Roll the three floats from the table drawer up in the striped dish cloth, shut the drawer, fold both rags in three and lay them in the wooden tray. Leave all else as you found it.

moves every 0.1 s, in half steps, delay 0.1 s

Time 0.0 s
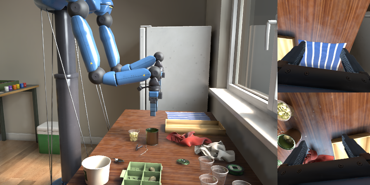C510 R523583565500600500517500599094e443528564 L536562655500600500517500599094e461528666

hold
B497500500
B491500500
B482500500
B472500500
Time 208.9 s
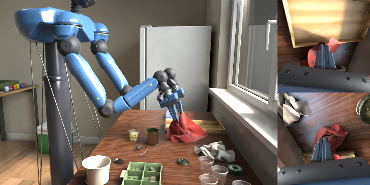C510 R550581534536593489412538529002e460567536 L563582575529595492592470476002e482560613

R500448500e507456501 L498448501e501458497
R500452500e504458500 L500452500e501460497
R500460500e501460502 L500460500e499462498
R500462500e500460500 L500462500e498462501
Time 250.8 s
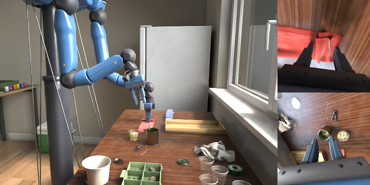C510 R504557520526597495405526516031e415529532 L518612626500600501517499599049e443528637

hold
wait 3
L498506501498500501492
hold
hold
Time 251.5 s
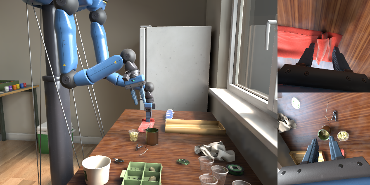C510 R504557520526597495405526516031e415529532 L518612627500600500517500599048e443528637

L496506502
hold
hold
L496506502501500502495
hold
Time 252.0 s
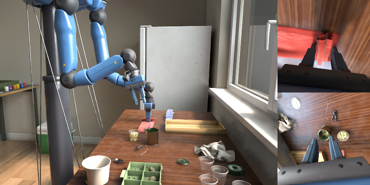C510 R504557520526597495405526516031e415529532 L518612627500600501517499599036e443528637

hold
L498506501500500500493
hold
L496506502498500501494
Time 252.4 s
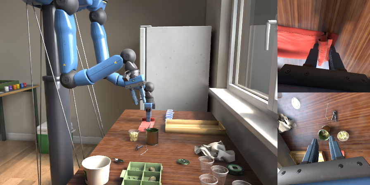C510 R504557520526597495405526516031e415529532 L518612627500600501517499599029e443528637

hold
L497508503
hold
L496506502501500502493
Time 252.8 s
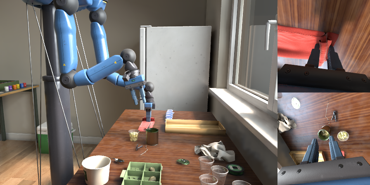C510 R504557520526597495405526516031e415529532 L518612627500600500517500598024e443528637

hold
hold
hold
L496506502500500500494
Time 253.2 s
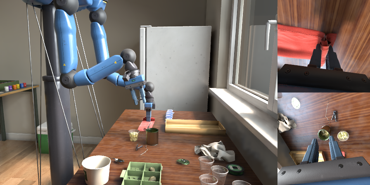C510 R504557520526597495405526516031e415529532 L518612627500600500517500598018e443528637

hold
L497508503
hold
L496506502501500502493
L496506502501500502493
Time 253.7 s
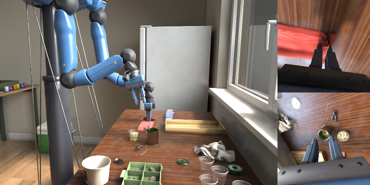C510 R504557520526597495405526516031e415529532 L518612627500600500517500598011e443528637

L499506503500500500495
L499506503500500500495
L496506502501500502495
L496504502
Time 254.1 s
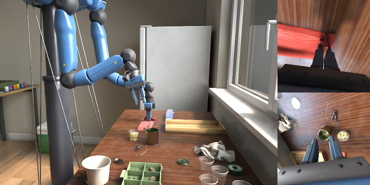C510 R504557520526597495405526516031e415529532 L518612627500600500518500598010e443528637

hold
hold
L499502503
hold
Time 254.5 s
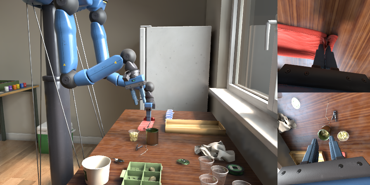C510 R504557520526597495405526516031e415529532 L518612627500600501518499598007e443528637

L498502501
hold
hold
L497492499
L497480499
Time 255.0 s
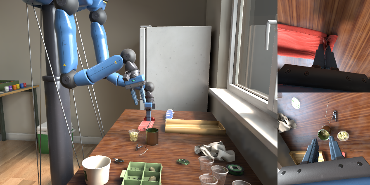C510 R504557520526597495405526516031e415529532 L518612627500600501518499598007e443528637

L498472496
L499466494
L499464494
L500464496
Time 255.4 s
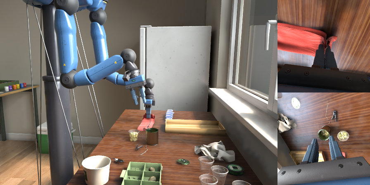C510 R504557520526597495405526516031e415529532 L518605626500600501517499598007e441528637

L498470496
L498478496
L499488498
hold
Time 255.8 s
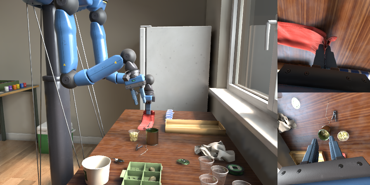C510 R504557520526597495405526516031e415529532 L517599626500600501517499598007e439529638

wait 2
R502500499 L500496496
R503498497500502500500 L499490492499500498500
R503498497 L498486490
R504498498502502499500 L497484488
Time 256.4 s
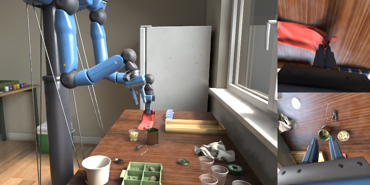C510 R504557520526597495405526517031e415529532 L517598625500600501518499598007e439529638

R505496498502504499500 L498482486499498498500
R507496495502504499500 L499478483
R507496495502504499500 L497474479499500498500
R509496496501506497500 L497470477500502496500
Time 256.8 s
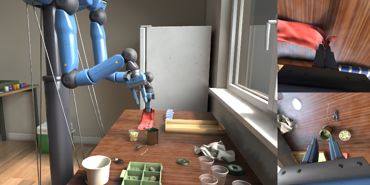C510 R506557519526596496405526519031e416529532 L517594622501600500517500599007e438529638

R511494495501506497500 L497468473
R510494493503506497500 L496464471498500496500
R509494491503508497500 L498460470498500495500
R512492493504508498500 L497456469500500496500
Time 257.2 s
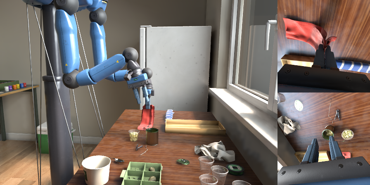C510 R508556518528596496407528524031e418529532 L516587616504600500517500598007e437529638

R514492492504508498500 L497452464499500494500
R514494492501508497500 L498450461499498492500
R514492492501508497500 L497446460499498492500
R514492492503508497500 L498440457497498493500
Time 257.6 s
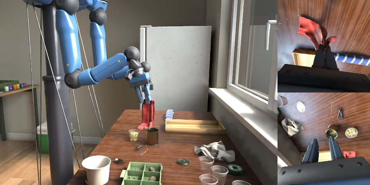C510 R511554516529596496409529531031e422528531 L515575607510599499516499599007e436529637

R513492490503510497500 L500438456496496491500
R515492489503510497500 L503438457497494488500
R516492491503510497500 L506442458497492488500
R514492492504508498500 L507448462496492491500
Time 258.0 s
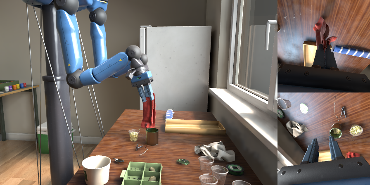C510 R514553514531595496412530537031e424528531 L515563598517598498514500599007e438529636

R514492492504508498500 L509458472496492491500
R514492492503508497500 L513468479496490491500
R514492492503510497500 L516478486494488492500
R514492492503510497500 L520484491494486492500
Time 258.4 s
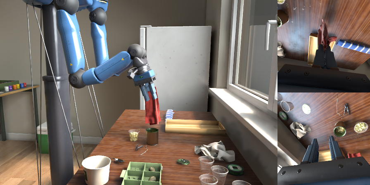C510 R517551512533594496416531544031e427528530 L518553592525597496507502600007e441528633

R516492491503508497500 L526486491491482491500
R515492489503508497500 L532486488490478491500
R515492489503510497500 L538486487490474491500
R514492492503510497500 L543488488487472490500
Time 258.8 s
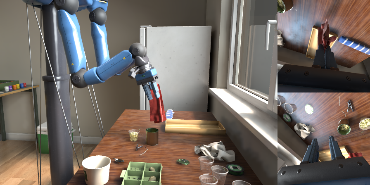C510 R520549509535594496420532550031e429528529 L523550589532595494493508599007e444528632

R514492492503508497500 L547488488485470491500
R514492492503508497500 L550488489485468491500
R516492491503510497500 L552490488485468491500
R515492489504510498500 L552492488483468492500
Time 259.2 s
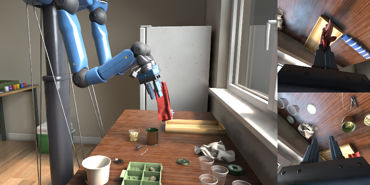C510 R524547507537593496425533557031e433527528 L535547586540591493469521593007e450526628

R513492490504510498500 L556492488483468492500
R514492492503508497500 L556492488483470492500
R514492492503508497500 L556494488483472492500
R514492492503508497500 L555494491483472492500
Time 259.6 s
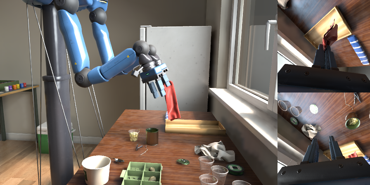C510 R527546505538592495429532563031e435526527 L546545584546588492452533581007e455525626

R514492492503510497500 L555496491483474492500
R514492492503510497500 L555498491483478492500
R516492491503508497500 L557498490483478492500
R515492489503508497500 L559498489483478490500
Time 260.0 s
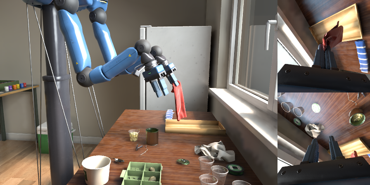C510 R531544503540591495435533569031e438526526 L560545581553584490438547563007e463522622

R513492490503510497500 L561498490481478491500
R514492492504510498500 L564500491481476491500
R514492492504508498500 L566500491480476489500
R513492490503508497500 L565500489480478489500
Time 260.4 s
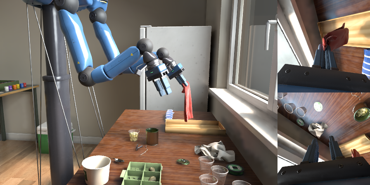C510 R534542501542591494441532574031e441525525 L574545579561579489432559543006e471519620

R513492490503510497500 L565500489480480489500
R514492492503508497500 L566500491483482490500
R514492492503508497500 L562502492485486491500
R512492493503508497500 L557502490485488491500
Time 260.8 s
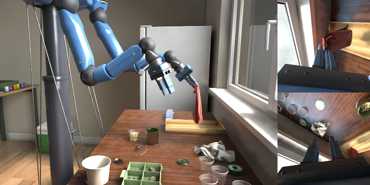C510 R537541499543590493446532578031e443524524 L588545577567573488431568526006e477515618

R512492493503508497500 L552502490488490492500
R510494493502506499500 L547502492490492493500
R508494494502506499500 L541504495493494494500
R508494494501506497500 L537504495494496496500
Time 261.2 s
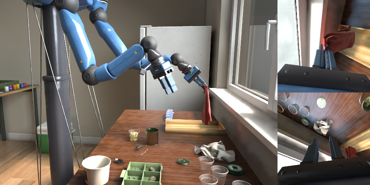C510 R540539497545589493452531582031e445523523 L601546574573568487434574513006e486508615

R507496495501504497500 L533504496495496498500
R507496495502504499500 L529504496497496497500
R505496496502504499500 L523504497497498497500
R504496498 L518504496
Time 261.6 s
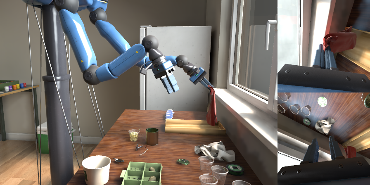C510 R541539496545589492455530584031e446523522 L608547574574566487435575509006e491504613

R504496498502502499500 L514502498497500499500
L512500497
L506502499499498498500
R500500500
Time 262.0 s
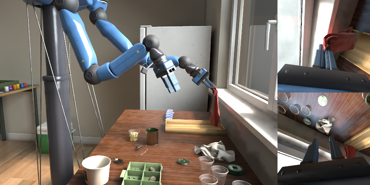C510 R542538496546589492456530585031e447522522 L611548573575565486435576507006e495500612

L498500501500500500500
hold
hold
L500498500
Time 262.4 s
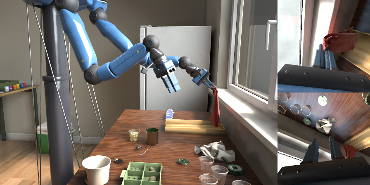C510 R542538496546589492456530585031e447522522 L611548573575565487436576507006e494500612

hold
hold
R499506498e498508501 Le500508500
R500512500e498514501 Le498516501
R500516500e498518501 Le498522501
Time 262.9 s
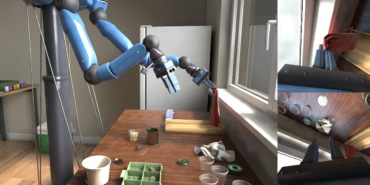C510 R542539495546589492456530585031e447524522 L611548573575565487436576507006e494502612

R500518500e500522500 L500496500e498524501
R500524500e498526501 Le498528501
R500528500e498530501 Le500532500
R498532501e498534501 Le500534500
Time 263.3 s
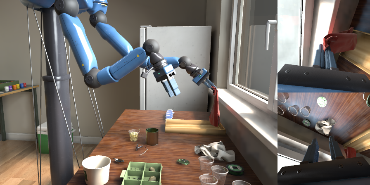C510 R542544495546589492456530585031e447529522 L611548573575565487436576507006e494508613

R498536501e498538501 Le500536500
R500538500e498540501 Le502536499
R500538500e498540501 Le502536499
R500540500e498540501 Le504536498
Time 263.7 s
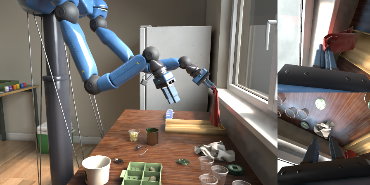C510 R542553496546589492456530585031e447538522 L611548573575565487436576507006e494516612

R500542500e498540501 Le504536498
R500542500e498540501 Le505534498
R500540500e498540501 Le505532498
R500538500e498540501 Le505532498
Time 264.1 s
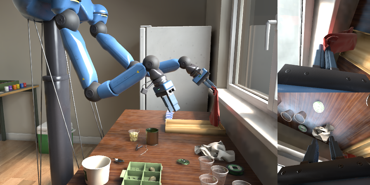C510 R542562495546589492456530585031e447547522 L611548573575565486436576507006e495524612

R498538501e498540501 Le505532498
R498536501e498540501 Le507530497
R500534500e500538500 Le507530497
R500530500e502538499 Le507528497
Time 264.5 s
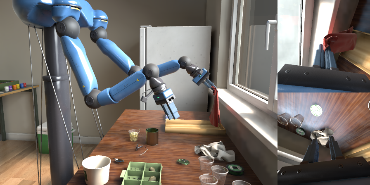C510 R542571496546589492456530585031e447555522 L611548573575565486436576507006e496531611

R500524500e502534499 L500500500e507526497
R500520500e500526500 Le505520498
R500518500e498518501 Le504512498
R498514501e498514501 Le504508498
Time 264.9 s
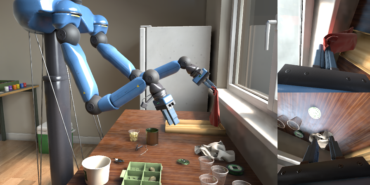C510 R542576496546589492457530585031e447560522 L611548573575565487436576507006e497534611

R498508501e498510501
hold
hold
hold
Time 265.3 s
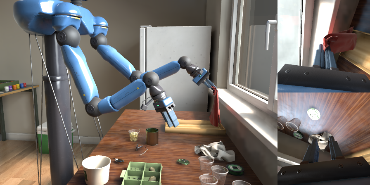C510 R542578496546589492456530585031e447562522 L611548573575565487436576507006e498536611

hold
L500504504
L502506510501500502500
L505508515
L508510518501500502500
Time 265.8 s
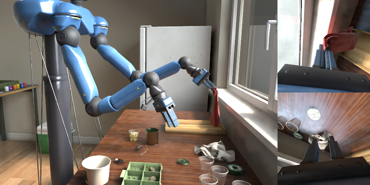C510 R542578496546589492456530585031e447562522 L612549575575565487435576507006e498536612

L510518517502500504500
L511520515
L510526509
L512532501
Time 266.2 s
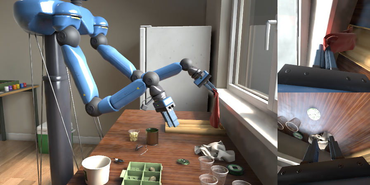C510 R542578496546589492456530585031e447562522 L614553578573567487434574508006e499535613

L514530498498498501500
L518524496
L526514495500500500500
L532508493
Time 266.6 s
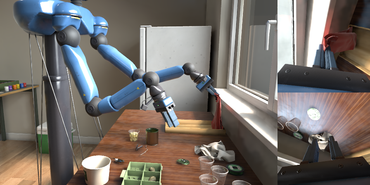C510 R542578496546589492456530585031e447562522 L618559577573567487433574507006e501533613

L521506493
L505508496501500502500
L484512498501500508500
L467514499500500511500
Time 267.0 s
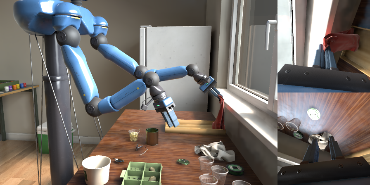C510 R542578496546589492456530585031e447562522 L622561576572568488432573508006e505528612

L461516502501500513500
L464518503503500512500
L469520503503500512500
L470524502500500511500
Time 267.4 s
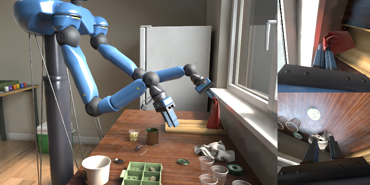C510 R542578496546589492456530585031e447562522 L613566576565575489425566509006e501533612

L470524502500500511500
L472524501503500512500
L475524502503500512500
L473526503503500512500
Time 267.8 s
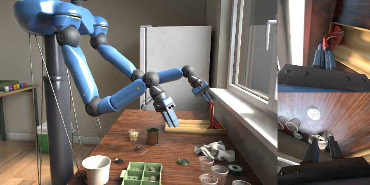C510 R542578496546589492456530585031e447562522 L607571577559580490420560510006e499535612

L473526503501500513500
L472524501500500511500
L473524503500500511500
L472526501503500512500
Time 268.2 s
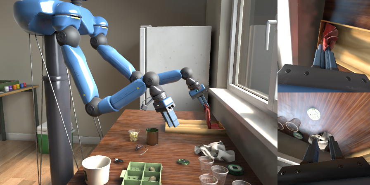C510 R542578496546589492456530585031e447562522 L601577577551586491415552511006e497537613

L473526503504500514500
L475526502502500514500
L475526502501500513500
L475526502501500513500
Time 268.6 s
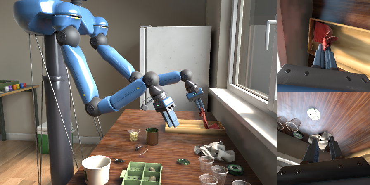C510 R542578496546589492456530585031e447562522 L595583578542590493410543512006e496538613

L475526502501500513500
L475524502503500512500
L475526502504500514500
L475526502502500514500
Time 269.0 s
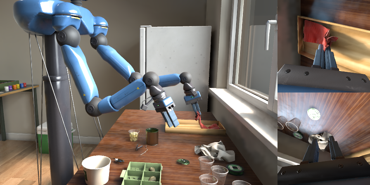C510 R542578496546589492456530585031e447562522 L590589578535594494407535512006e496539613

L475526502501500513500
L473526503501500513500
L473524503502500514500
L473524503504500514500
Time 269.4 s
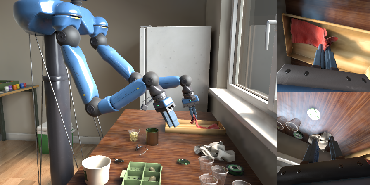C510 R542578496546589492456530585031e447562522 L584595579523597496404524513006e496538612

L473524503504500514500
L470524502502500514500
L473522503501500513500
L473524503502500514500
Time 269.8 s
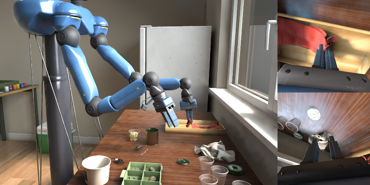C510 R542578496546589492456530585031e447562522 L577601580513599498402514513006e496538612

L473524503502500514500
L477522502501500513500
L479520503503500512500
L483516501502500510500
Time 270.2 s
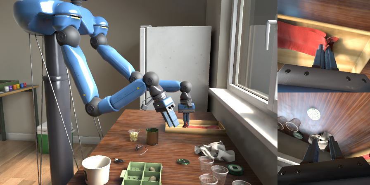C510 R542578496546589492456530585031e447562522 L572606580503600499401503513006e497537612

L487512501501500506500
L492508501502500504500
hold
hold
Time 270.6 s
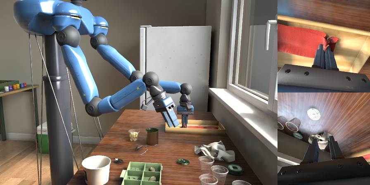C510 R542578496546589492456530585031e447562522 L570608580500600500401500514006e498536611

L500500500
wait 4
L497502499
L497506499
L497508499
L499506498
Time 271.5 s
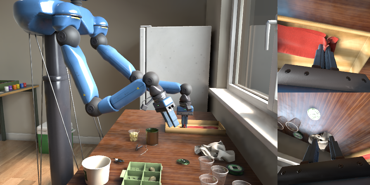C510 R542578496546589492456530585031e447562522 L570609580500600500401500514006e498536611

L499506498
L497506499
hold
hold
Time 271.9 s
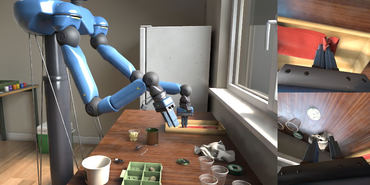C510 R542578496546589492456530585031e447562522 L570610580500600500401500513006e498536611

hold
L498506501
L498508501498500501507
hold
hold
